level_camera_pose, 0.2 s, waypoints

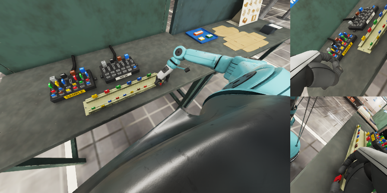R 111 519 435, 0 100 0, -90 0 -43, 12, tips 18 28 106, 17 66 108, 6 44 75. L -428 290 -7, 0 100 0, 21 0 -98, 0, tips 33 -78 95, 29 -110 121, 6 -40 64. Base. Camera 528, 0 84 54, 100 0 0
R528630359500600500410500457012t500500500i500500500m500500500 L393572248500600500521500402000t500500500i500500500m500500500 B500500500

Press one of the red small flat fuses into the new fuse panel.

R528630359500600500410500457007t500503500i501495500 Li500501500
